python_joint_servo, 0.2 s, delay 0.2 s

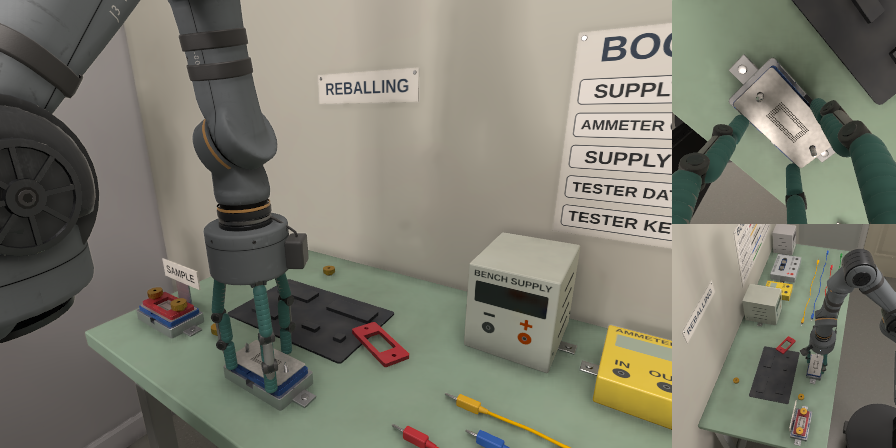R joints 33 -48 33 138 -4 11 104, 442 -19 40, 0 0 -100, 100 0 0, 74. Torso joints 810. Base. Camera 146 -393 384, 74 59 -31, 61 -79 -4
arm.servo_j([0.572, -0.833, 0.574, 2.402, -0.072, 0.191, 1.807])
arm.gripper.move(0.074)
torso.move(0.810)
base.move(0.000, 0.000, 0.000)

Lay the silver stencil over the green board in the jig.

arm.servo_j([0.572, -0.833, 0.581, 2.404, -0.071, 0.180, 1.811])
arm.gripper.move(0.071)
